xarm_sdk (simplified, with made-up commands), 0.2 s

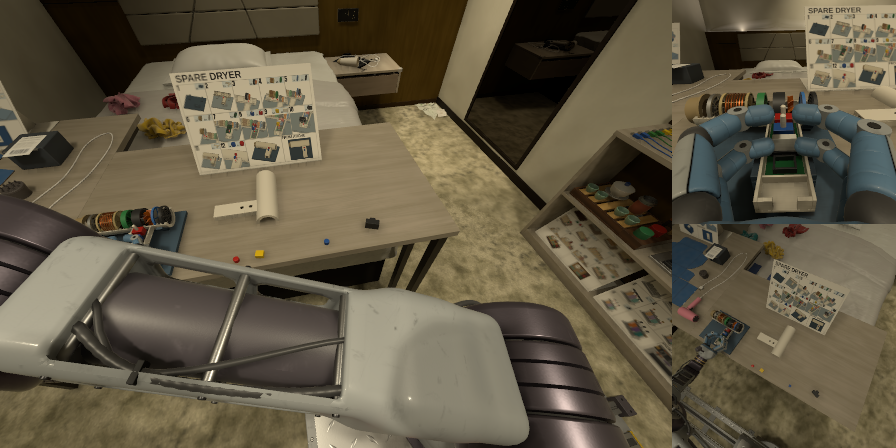R 721 590 77, 100 -3 -5, -3 -100 0, 15, tips 18 -16 131, 18 15 131, -18 18 131, -18 -18 131. Base. Camera 292 175 559, 62 -12 -78, -20 -98 0
arm.set_servo_cartesian([721.1, 590.3, 76.6, 174.3, -87.2, 3.7])
arm.set_gripper_position(102)
arm.move_thumb(18.5, -15.8, 130.7)
arm.move_index(18.4, 15.3, 130.8)
arm.move_middle(-18.4, 17.9, 131.3)
arm.move_ring(-18.4, -17.8, 131.2)
base.move(0.0, 0.0, 0.0)

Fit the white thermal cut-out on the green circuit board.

arm.set_servo_cartesian([720.9, 590.3, 76.1, 173.7, -87.2, 4.3])
arm.set_gripper_position(155)
arm.move_thumb(18.5, -20.8, 130.7)
arm.move_index(18.4, 21.3, 130.8)
arm.move_middle(-18.4, 20.9, 130.3)
arm.move_ring(-18.4, -20.8, 130.2)
